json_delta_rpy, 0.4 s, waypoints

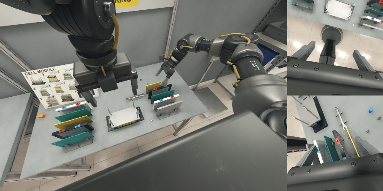R 581 -323 1062, -3 57 -82, 96 -20 -18, 110. L 317 -10 1350, 0 0 -100, 0 -100 0, 110. Base. Camera 119 -26 1602, 55 -21 -81, -35 -94 0

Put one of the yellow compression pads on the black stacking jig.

{"right": {"position": {"x": 47.6, "y": 4.7, "z": 28.0}, "rotation": {"roll": -10.6, "pitch": -8.2, "yaw": 12.2}}, "left": {"position": {"x": -0.3, "y": -0.2, "z": -0.2}}}
